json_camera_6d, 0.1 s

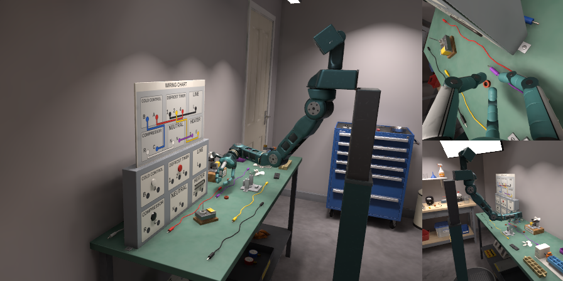R 53 214 1734, -36 85 -39, 26 49 83, 27, tips 0 -22 152, 19 11 152, -19 11 152. Base. Camera 1504, 3 -98 -21
{"arm": {"position": [0.053, 0.214, 1.734], "rotation": [-0.895, -0.197, 0.400, 0.263, 0.492, 0.830], "gripper": 0.027, "thumb": [0.000, -0.022, 0.152], "index": [0.019, 0.011, 0.152], "middle": [-0.019, 0.011, 0.152]}, "base": [0.000, 0.000, 0.000]}

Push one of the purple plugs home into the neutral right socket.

{"arm": {"position": [0.051, 0.233, 1.732], "rotation": [-0.912, -0.122, 0.391, 0.279, 0.513, 0.812], "gripper": 0.027, "thumb": [0.000, -0.022, 0.152], "index": [0.019, 0.011, 0.152], "middle": [-0.019, 0.011, 0.153]}, "base": [0.000, 0.000, 0.000]}
